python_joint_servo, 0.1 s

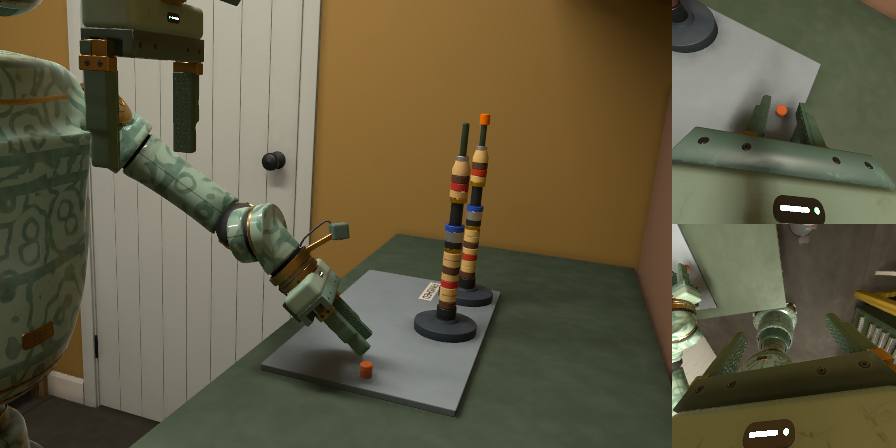R joints 139 37 -103 93 -101 125 -169, 462 -192 360, 0 0 -100, 0 -100 0, 110. L joints 57 25 -61 105 45 -110 -76, 592 128 68, 72 12 -68, 17 -99 0, 36. Torso joints 302. Base. Camera 764 -660 428, -26 94 -24, 96 28 6
right.servo_j([2.434, 0.645, -1.803, 1.616, -1.770, 2.190, -2.955])
right.gripper.move(0.110)
left.servo_j([0.994, 0.431, -1.060, 1.838, 0.792, -1.924, -1.327])
left.gripper.move(0.036)
torso.move(0.302)
base.move(0.000, 0.000, 0.000)

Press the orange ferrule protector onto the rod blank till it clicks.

left.servo_j([0.994, 0.433, -1.059, 1.839, 0.793, -1.920, -1.328])
